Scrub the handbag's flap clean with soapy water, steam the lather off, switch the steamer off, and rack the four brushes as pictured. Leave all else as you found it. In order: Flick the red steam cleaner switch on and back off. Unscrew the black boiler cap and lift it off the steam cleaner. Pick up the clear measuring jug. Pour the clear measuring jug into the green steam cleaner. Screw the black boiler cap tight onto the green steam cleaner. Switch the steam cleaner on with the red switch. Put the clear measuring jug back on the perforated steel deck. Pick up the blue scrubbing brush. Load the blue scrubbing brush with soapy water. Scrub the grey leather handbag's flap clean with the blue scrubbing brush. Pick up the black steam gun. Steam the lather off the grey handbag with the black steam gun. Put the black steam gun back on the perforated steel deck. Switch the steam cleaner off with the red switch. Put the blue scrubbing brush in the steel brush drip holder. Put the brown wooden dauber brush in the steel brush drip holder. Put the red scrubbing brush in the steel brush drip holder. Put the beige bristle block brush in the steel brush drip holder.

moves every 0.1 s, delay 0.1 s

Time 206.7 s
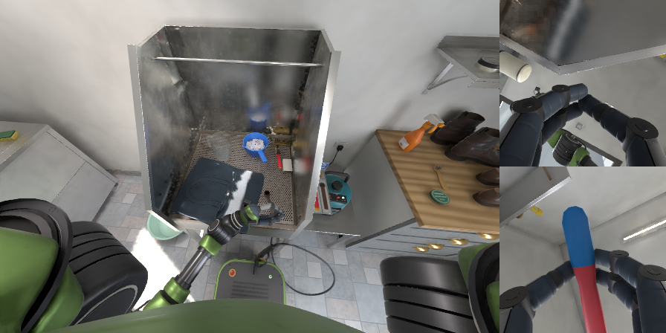C555 R673679252516422560406468484013t500486644i512517646m488515646e615638225 L532657308597517515510409540000t500504643i512496646m488494646e429651222 E505555

hold
hold
hold
hold
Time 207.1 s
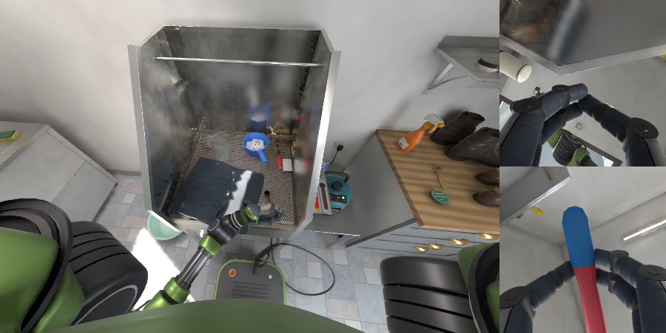C555 R673679252516422560406468484013t500486644i512517646m488515646e615638225 L532657308597517515510409540000t500504643i512496646m488494646e429651222 E505555

hold
hold
hold
hold
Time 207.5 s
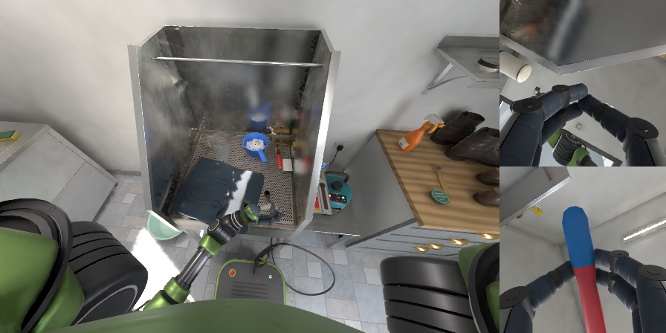C555 R673679252516422560406468484013t500486644i512517646m488515646e615638225 L532657308597517515510409540000t500504643i512496646m488494646e429651222 E505555

hold
hold
hold
hold
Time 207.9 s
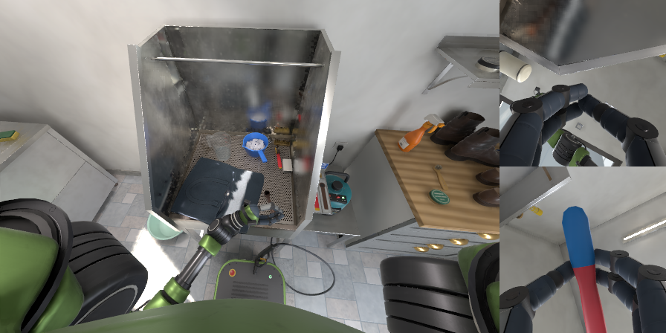C555 R673679252516422560406468484013t500486644i512517646m488515646e615638225 L532657308597517515510409540000t500504643i512496646m488494646e429651222 E505555

hold
Lt500500501
hold
hold
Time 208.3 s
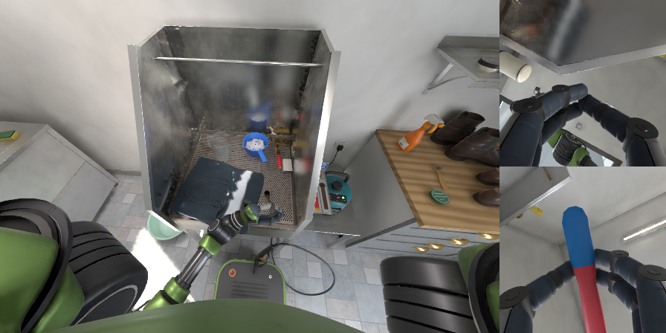C555 R673679252516422560406468484013t500486644i512517646m488515646e615638225 L532657308597517515510409540000t500504644i512496646m488494646e429651222 E505555

hold
hold
hold
hold
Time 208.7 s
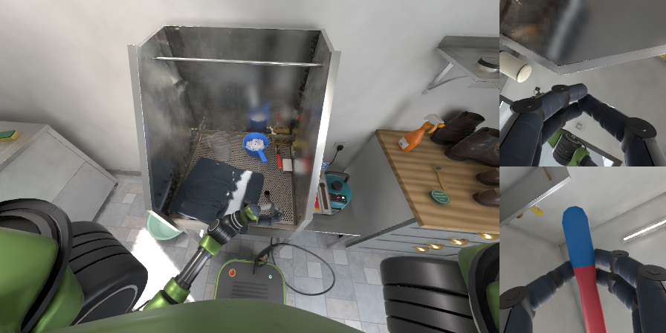C555 R673679252516422560406468484013t500486644i512517646m488515646e615638225 L532657308597517515510409540000t500504644i512496646m488494646e429651222 E505555

hold
hold
hold
hold
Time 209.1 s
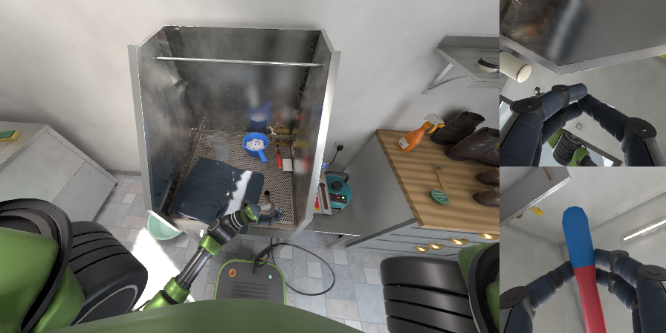C555 R673679252516422560406468484013t500486644i512517646m488515646e615638225 L532657308597517515510409540000t500504644i512496646m488494646e429651222 E505555

hold
hold
hold
hold
